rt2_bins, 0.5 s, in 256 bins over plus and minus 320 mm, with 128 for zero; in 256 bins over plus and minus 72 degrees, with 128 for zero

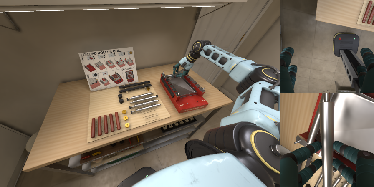R 510 -564 164, 35 8 -93, -92 -18 -36, 16, tips 19 -16 130, 19 16 130, -19 16 131, -19 -16 131. L 349 338 388, 0 0 -100, 0 -100 0, 112, tips 19 66 131, 19 -66 131, -19 -66 131, -19 66 131. Base. Head -28 46. Camera 123 -40 558, 61 -33 -72, -48 -88 0

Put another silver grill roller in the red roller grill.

0 132 117 125 128 123 98 252 128 128 128 128 128 128 128 128 128 128 128 128 128 128 128 128 128 128 0 128 128 128 128 128 128 128 128 128 128 128 128 128 128 128 128 128
